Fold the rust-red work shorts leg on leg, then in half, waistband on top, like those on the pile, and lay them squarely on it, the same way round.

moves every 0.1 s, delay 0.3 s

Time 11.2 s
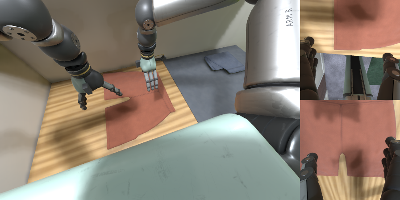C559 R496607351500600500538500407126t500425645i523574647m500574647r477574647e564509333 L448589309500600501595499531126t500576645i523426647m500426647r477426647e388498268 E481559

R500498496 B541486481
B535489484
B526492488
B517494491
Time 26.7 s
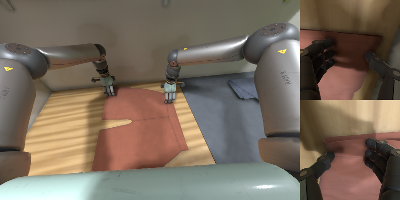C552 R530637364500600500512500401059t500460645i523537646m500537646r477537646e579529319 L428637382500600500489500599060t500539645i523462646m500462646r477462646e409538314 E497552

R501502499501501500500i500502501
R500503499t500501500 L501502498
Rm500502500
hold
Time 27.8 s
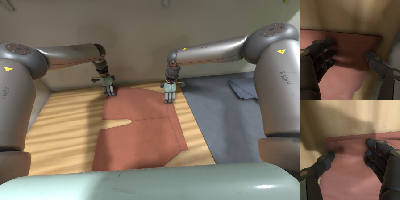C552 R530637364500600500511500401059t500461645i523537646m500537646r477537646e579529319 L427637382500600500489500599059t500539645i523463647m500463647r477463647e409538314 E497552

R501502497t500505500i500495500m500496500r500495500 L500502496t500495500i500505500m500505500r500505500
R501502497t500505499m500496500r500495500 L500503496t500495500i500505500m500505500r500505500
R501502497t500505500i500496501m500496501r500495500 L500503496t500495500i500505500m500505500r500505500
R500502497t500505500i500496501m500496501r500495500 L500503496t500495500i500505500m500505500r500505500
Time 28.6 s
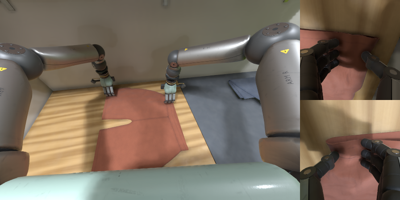C552 R530637362500600500511500401040t500470645i523528646m500528646r477527647e580529319 L428637380501600500489500599040t500531645i523473646m500473647r477472647e406538313 E497552

R501502497t500505500i500496500m500496500r500495500 L500502496t500495500i500504500m500505500r500505500
R501502497t500505500i500496500m500496500r500495500 L500502496t500495500i500504500m500505500r500505500
R501502497t500505500i500496500m500496500r500495500 L500503496t500495500i500504500m500505500r500505500
R501502496t500506500i500496501m500496501r500495500 L500502496t500495500i500504500m500505500r500505500
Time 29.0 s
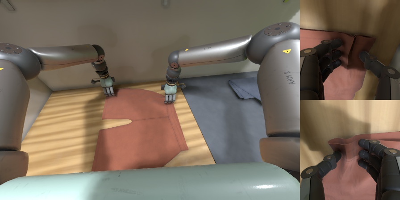C552 R530637361500600500511500401032t500474645i523524646m500524646r477522647e581529319 L428637379501600500489500599032t500527645i523477646m500477646r477477647e405537313 E497552

R501502496t500506500i500496501m500496501r500495500 L500502496t500495500i500504500m500505500r500505500
R501502497t500506500i500496501m500496501r500495500 L500503496t500495500i500504500m500505500r500505500
R501503497t500506500i500495500m500495500r500495500 L500503496t500495500i500504501m500505500r500505500
R501503496t500506500i500495500m500495500r500495500 L500502496t500495500i500504501m500505500r500505500
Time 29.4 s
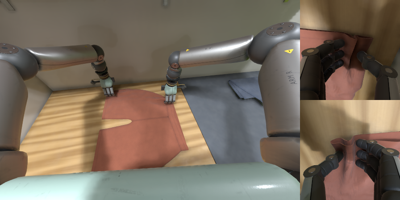C552 R530637359500600500511500401022t500480645i523519647m500519647r477516647e582529318 L428637377501600500489500599022t500522645i523482646m500482647r477482647e404537312 E497552

Rt500506500i500495500m500495500r500494500 L500502496t500495500i500504500m500505500r500506500
R501502498t500506499i500495500m500495500r500494500 Lt500494500i500505500m500505500r500506500
Rt500507499i500495500m500495500r500494500 L499503498t500494500i500505500m500506500r500506500
Rt500506499i500495500m500495500r500494499 L499503499t500494500i500505500m500506500r500507500
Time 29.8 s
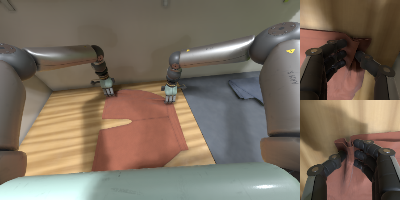C552 R530637358500600501511501401013t500484646i523515647m500515647r477512647e582529318 L428637377501600500489500599015t500519645i523486647m500486647r477486647e403537312 E497552

R501503499t500506499i500495500m500495500r500493499 Lt500498499i500506499m500507499r500507499
Rt500501499i500494499m500494499r500493499 L499503499t500499499i500506499m500507499r500508499
Ri500494499m500493499 Li500506500m500502499r500508499
Ri500494499m500499499 Li500506500
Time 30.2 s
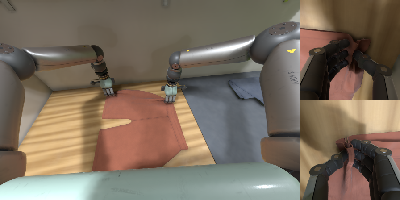C552 R530637358500600501511501401006t500488646i523510647m500511647r477506647e583529318 L428637376501600500489500599007t500515646i523491647m500490648r477492648e402537312 E497552

Ri500494500 Li500506499
Rt500502499 Lt500492497i500504498m500506498r500505498
Rt500505498i500498498m500497499 L499503500t500483493i500508496m500510496r500509495
Rt500514494i500494496m500493497r500492496 Lt500476488i500512493m500514494r500513493
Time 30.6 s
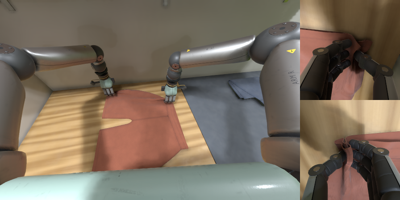C552 R530637358500600501511501401006t500486646i523507647m500509647r477503647e583529318 L428637376501600500489500599008t500517646i523495648m500491647r477497648e402537312 E497552

Rt500522490i500490495m500489496r500488494 L499502500i500512494m500514494
Rt500524488i500488495m500487495r500487494
Rt500523488r500488494
hold
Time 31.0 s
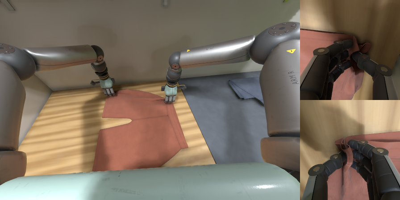C552 R530637358500600501511501401004t500487645i523505646m500509646r477502647e583529318 L429637376501600500489500599003t500513644i523498645m500491647r477500646e403537311 E497552

hold
hold
R501501499 L499498499501500501500
R501499499 L499493498
R501497498 L500488497502500500500
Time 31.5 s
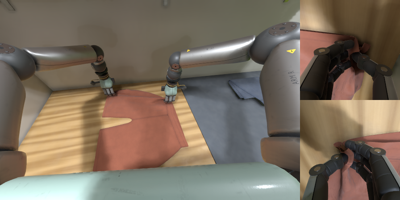C552 R530637358500600501511501401003t500489645i523500644m500509646r477500646e583529318 L429637376501600500489500599003t500513644i523499645m500491647r477500646e403537311 E497552

R501495498501500500500 L501485495502500500500
R500493497 L501482494502500501500
R500492497501500501500 L501480494503499501500
R501492497501500501500m500485494r500489495 L502479493503499501500
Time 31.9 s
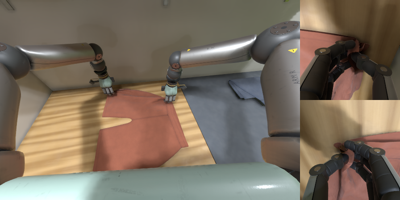C552 R530636357500600500511500401003t500489644i523499644m500510647r477500646e583528317 L429634375500600502489498599003t500511643i523501644m500490648r477500646e401535310 E497552

R501492498502500500500 L502478492503500501500
R500491497 L502477491503500500500
R500490496501500500500 L502476490503500500500
R500490496502500500500 L502475489504500501500
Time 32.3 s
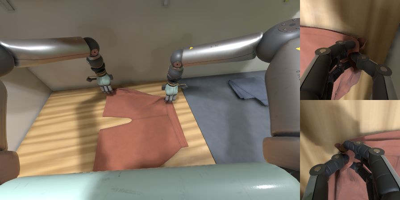C552 R530633357499600503511503401003t500489644i523497643m500510647r477499646e585526316 L429624372499600506489493599003t500511643i523501644m500490648r477500646e396529306 E497552

R501490496 L502475487504500501500
R501490496502500501500 L502475485504500500500
R501490495502500501500 L502475484504500500500
R501491494502500500500 L502476482505500501500e490487485
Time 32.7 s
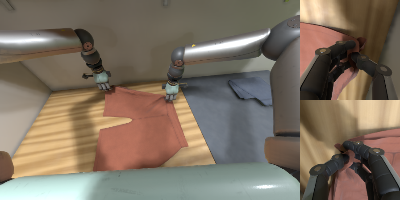C552 R530629355500600505511505401003t500490644i523497643m500510647r477498645e587524315 L430614368498599512489488599003t500511643i523501644m500490648r477500646e390523300 E497552

R501491495502500500500 L502477481505500501500e492483484
R501491495503500500500 L502478480505500501500e493481483
R501491494503500501500 L503479479505500501500e492484483
R501492494503500501500 L503482478504500501500
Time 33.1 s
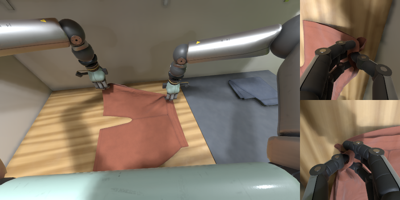C552 R530625354499600508511508401003t500490644i523497643m500510647r477498645e589521313 L431603361497598519489481597002t500511643i523501644m500490648r477500646e385517293 E497552

R502493494 L503484479504500500500
R501494494502500500500 L502486481504500500500
R501494494502500500500 L502487481503500500500e495490486
R501494495502500500500 L502489482503500501500e499486487
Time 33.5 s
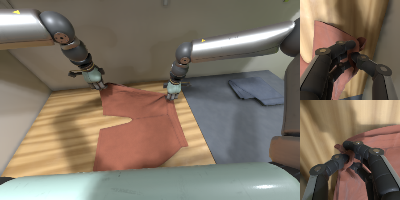C552 R531622352498599512512512401003t500490644i523497643m500510647r477498645e592519311 L432596353496596526489474596002t500511643i523501644m500490648r477500646e380512286 E497552

R502495495502501500500 L503490483503500501500e498489488
R502496495502501500500 L503491485503500500500
R501496496 L501493486502500500500
R501497497501500500500 L501494488502500500500
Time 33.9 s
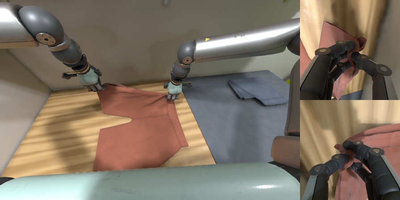C552 R531620350498599514512515402003t500490644i523497643m500510647r477498645e593518310 L432591346496595531489469594002t500511643i523501644m500490648r477500646e379508281 E497552

R501498496 L501496490
R501498497501500500500 L501497494
hold
hold
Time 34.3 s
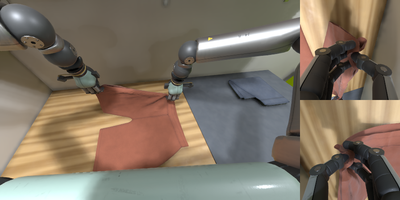C552 R531618349498599516511516402003t500490644i523497643m500510647r477498645e595517309 L433589340496594534489466593002t500511643i523501644m500490648r477500646e376507276 E497552

hold
hold
hold
hold
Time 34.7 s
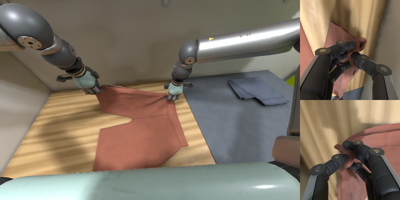C552 R531618349498599517511517402003t500490644i523497643m500510647r477498645e595517309 L433588340496594534489466593002t500511643i523501644m500490648r477500646e376507276 E497552

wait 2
B498500500
B489499500
B474498500
B459497500
B448496500
B443496500
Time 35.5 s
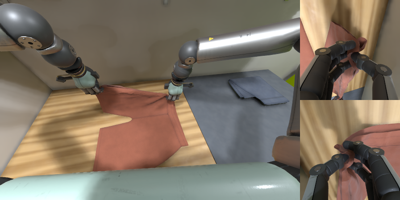C553 R531619347498599516511516402003t500490644i523497643m500510647r477498645e595517306 L433589339496594533489467594002t500511643i523501644m500490648r477500646e376507273 E497552

B444496500
B449496500
B459496500
B472498500
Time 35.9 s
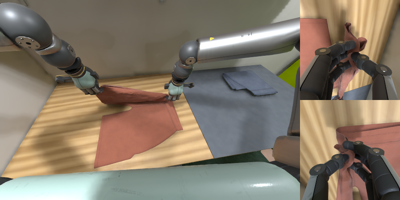C552 R531618349498598517511517402003t500490644i523496643m500510647r477498645e595517310 L433588340496594534489466593002t500511643i523501644m500490648r477500646e376507277 E497552

B487499500
hold
hold
hold
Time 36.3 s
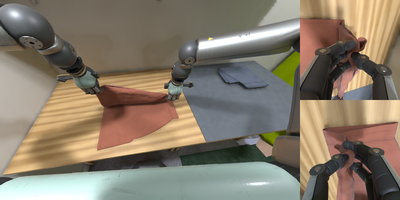C552 R531618350498598517511517402003t500490644i523496643m500510647r477498645e594518311 L433588341496594534489466593002t500511643i523501644m500490648r477500646e376507278 E497552

hold
hold
hold
hold
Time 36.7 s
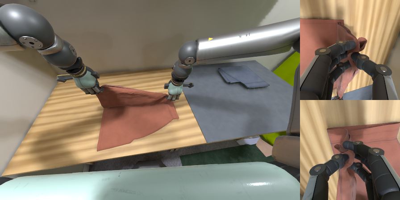C552 R531618348498599517511517402003t500490644i523496643m500510647r477498645e595517308 L433589340496594533489466594002t500511643i523501644m500490648r477500646e376507275 E497552

hold
hold
hold
hold
